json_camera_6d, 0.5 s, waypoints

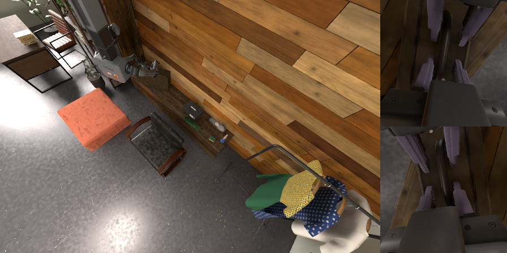R -649 -962 2375, -42 1 91, 30 -94 15, 36. L -705 -980 2379, 45 28 85, -30 94 -15, 36. Base. Camera 2123, 8 -44 -89
{"right": {"position": [-0.649, -0.962, 2.375], "rotation": [-0.855, -0.339, -0.393, 0.302, -0.941, 0.155], "gripper": 0.036}, "left": {"position": [-0.705, -0.980, 2.379], "rotation": [0.842, 0.189, -0.505, -0.302, 0.941, -0.151], "gripper": 0.036}, "base": [0.000, 0.000, 0.000]}

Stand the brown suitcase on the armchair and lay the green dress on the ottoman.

{"right": {"position": [-0.648, -0.963, 2.374], "rotation": [-0.854, -0.337, -0.395, 0.302, -0.941, 0.151], "gripper": 0.000}, "left": {"position": [-0.704, -0.980, 2.379], "rotation": [0.842, 0.189, -0.505, -0.301, 0.941, -0.151], "gripper": 0.000}, "base": [0.000, 0.000, 0.000]}
